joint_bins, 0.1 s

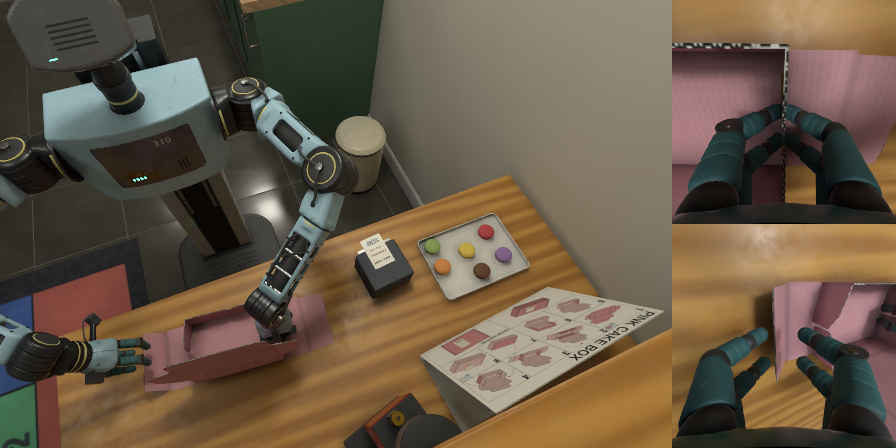R joints 90 64 -106 109 103 -57 -47, 448 -194 869, 3 41 -91, 9 91 41, 30, tips 19 -24 131, 19 22 131, -19 22 131, -19 -24 131. L joints 98 26 -125 89 100 -59 -39, 489 126 806, -1 0 -100, 11 99 0, 0, tips 18 5 130, 19 -7 130, -19 -6 130, -19 7 130. Torso joints 670. Base. Camera 731 173 1795, -43 18 -89, 37 93 2

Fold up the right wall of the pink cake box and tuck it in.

128 128 128 127 128 128 127 69 128 128 128 128 128 128 128 128 128 128 128 128 128 128 128 128 128 128 128 0 128 128 128 128 128 128 128 128 128 128 128 128 128 128 128 128
